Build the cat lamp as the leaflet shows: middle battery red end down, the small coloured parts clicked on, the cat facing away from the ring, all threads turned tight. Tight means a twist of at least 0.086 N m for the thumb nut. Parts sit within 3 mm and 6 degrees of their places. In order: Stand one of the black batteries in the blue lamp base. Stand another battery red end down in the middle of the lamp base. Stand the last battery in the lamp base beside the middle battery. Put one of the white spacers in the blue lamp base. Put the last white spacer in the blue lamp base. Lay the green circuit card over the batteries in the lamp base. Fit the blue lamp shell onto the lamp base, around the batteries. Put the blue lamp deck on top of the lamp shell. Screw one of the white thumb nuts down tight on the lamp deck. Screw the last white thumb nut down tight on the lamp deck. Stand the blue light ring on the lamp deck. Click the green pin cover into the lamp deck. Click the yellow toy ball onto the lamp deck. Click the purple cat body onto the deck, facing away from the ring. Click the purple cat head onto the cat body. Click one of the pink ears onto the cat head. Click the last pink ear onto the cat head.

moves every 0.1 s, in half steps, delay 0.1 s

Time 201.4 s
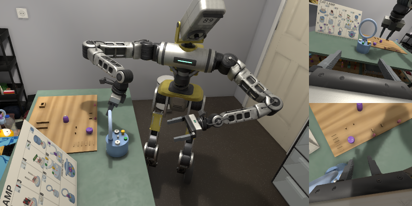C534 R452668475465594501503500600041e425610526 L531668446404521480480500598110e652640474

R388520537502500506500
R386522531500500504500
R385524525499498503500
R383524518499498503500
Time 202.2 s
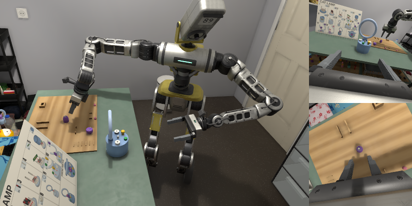C534 R403678485460592501502499600041e422614555 L531668446404521480480500598110e652640474

R454518499
R477516498
R493514497
hold
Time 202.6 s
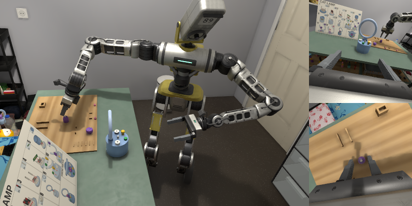C534 R394682485460591501501499600041e422614555 L531668446404521480480500598110e652640474

R502502499
hold
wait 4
R500508500
R502518499
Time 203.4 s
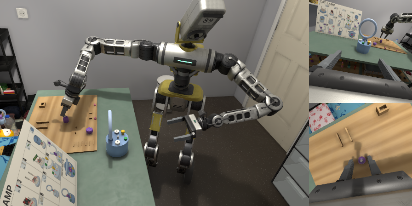C534 R395683485459591501501500600041e422615554 L531668446404521480480500598110e652640474

R502526499
R500528500
R500530500
R501528502
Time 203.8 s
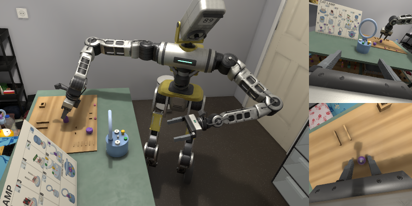C534 R395688485459591501501500600041e422615553 L531668446404521480480500598110e652640474

R500520500
R500512500
R500506500
R500502500
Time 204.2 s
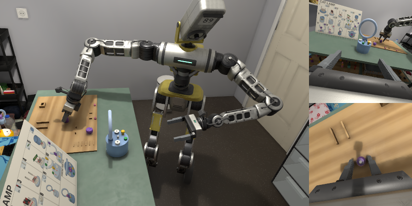C534 R395692485459591501501500600041e422616552 L531668446404521480480500598110e652640474

hold
R500500500500500500460
hold
hold
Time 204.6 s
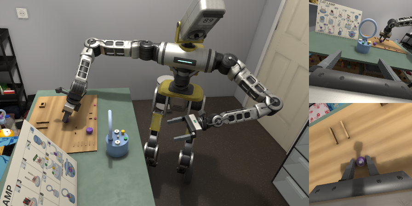C534 R395693485459591501501500600028e422616552 L531668446404521480480500598110e652640474

hold
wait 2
R500490500
R504480500
R529472500500498500500
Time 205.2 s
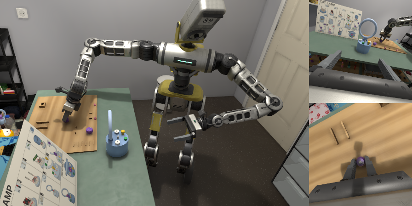C534 R395691485459591501502500600027e422616552 L531668446404521480480500598110e652640474

R556466502500494500500
R587462498500494500500
R611462495500494500500
R619462492500494500500
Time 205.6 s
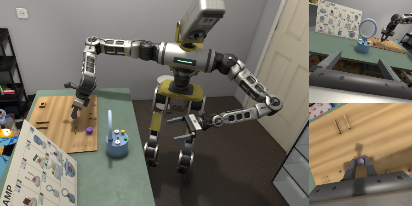C534 R410683485459591499498500600027e422615555 L531668446404521480480500598110e652640474

R620462487500494500500
R621462477502494499500
R619462470502494499500e502492415
R616460463500494500500
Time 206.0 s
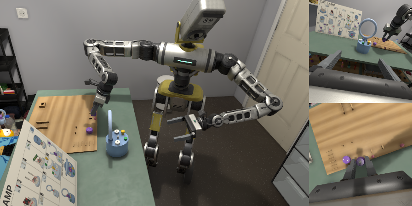C534 R436675481459591497493500600027e422615547 L531668446404521480480500598110e652640474

R612460456500494500500
R606462443502494499500
R599464429502492499500e546480380 Le500500500
R582470413500492500500e557466389
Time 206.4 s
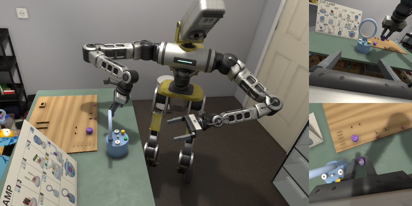C534 R461666470459591495488500599027e426613523 L531668446404521480480500598110e652640474

R562480400500492500500e557468408
R532498398499492498500
R507518407
R491534434497496499500
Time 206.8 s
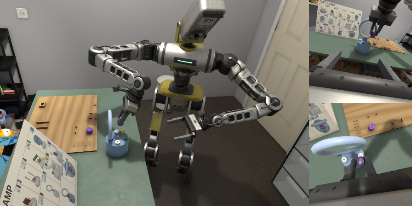C534 R472663449460591494483499598027e439607502 L531668446404521480480500598110e652640474

R488540463
R490532485 L500500500
R495520496
R499510498
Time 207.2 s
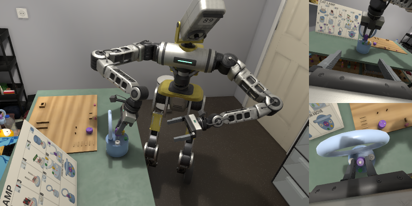C534 R470670442460591492481500598027e443611498 L531668446404521480480500598110e652640474

hold
hold
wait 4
R498504501
R499508503
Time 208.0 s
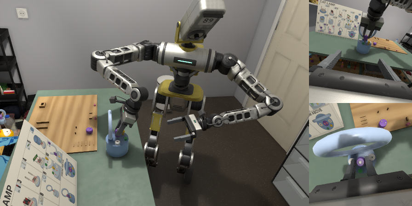C534 R470671442460591492481500598027e442611498 L531668446404521480480500598110e652640474

R501510502
R500512500
R500514500
R500514500502500499500
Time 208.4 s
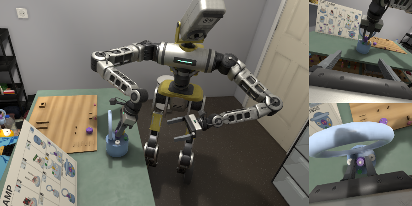C534 R470674442460591492481500598027e442612498 L531668446404521480480500598110e652640474

R500510500
R500508500
hold
hold
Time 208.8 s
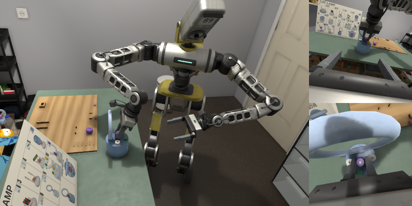C534 R470676442460591493481500598027e443613497 L531668446404521480480500598110e652640474

hold
R500506500
R500512500
R500518500
R500520500
R500522500
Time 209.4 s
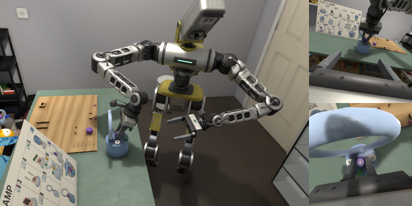C534 R470676442459591492482500598027e443614497 L531668446404521480480500598110e652640474

R498518501
R498510501
R500502500
R500498500
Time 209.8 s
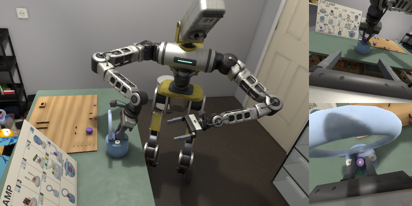C534 R470676442460591493481500598027e443614497 L531668446404521480480500598110e652640474

R500496500500500500500
hold
hold
R500496500500500500510
R500496500500500500508
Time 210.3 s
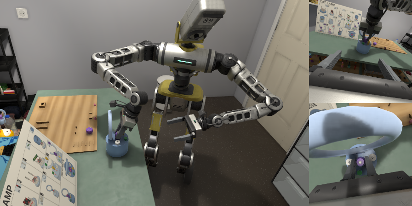C534 R470676442460591493481500598029e443614497 L531668446404521480480500598110e652640474

hold
hold
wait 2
R500492500
R501480502
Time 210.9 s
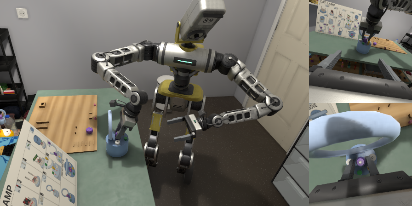C534 R470675442460591493481500598035e443613497 L531668446404521480480500598110e652640474

R502462506499502498500
R503452519496508493512
R505462559491520479500
R503484596488532467500
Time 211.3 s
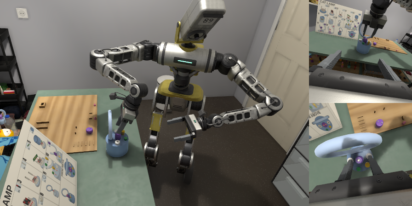C534 R471667446464593492486503599047e441610499 L531668446404521480480500598110e652640474

R485508610488538460500
R465524604490538459500
R438536581496536460500
R416542554499534462500
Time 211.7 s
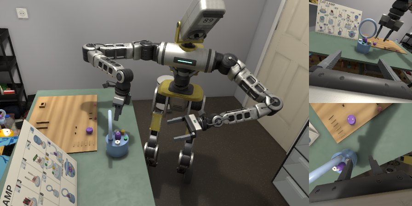C534 R466669468490599491515511598047e426613524 L531668446404521480480500598110e652640474

R401544524500530467500
R396540498500526471500
R402534478502520477500
R416528469502514484500
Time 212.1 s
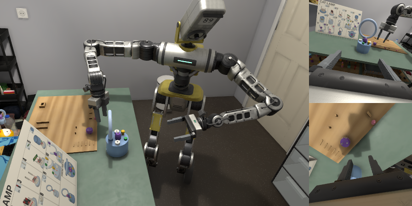C534 R444678472512599491538504592047e422615546 L531668446404521480480500598110e652640474

R438524471502508492500
R460522478501506494500
R481518486
R495514496e500496493
